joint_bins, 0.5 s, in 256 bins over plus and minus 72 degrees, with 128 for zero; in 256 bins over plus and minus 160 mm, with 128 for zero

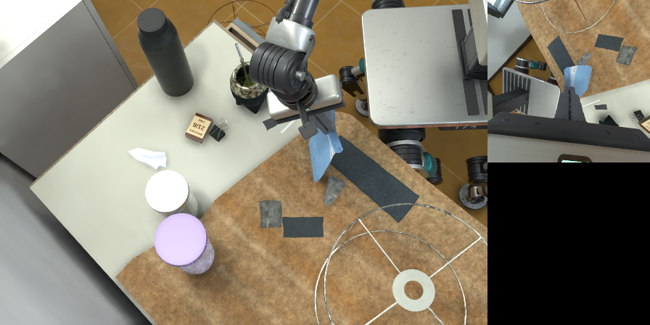R joints 1 58 56 85 146 -76 -36, 409 300 197, -34 -3 -94, 94 8 -34, 2. Torso joints 231. Camera 493 739 1209, 8 -34 -94, -100 0 -9

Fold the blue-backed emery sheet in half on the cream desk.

121 139 124 102 122 121 117 9 128
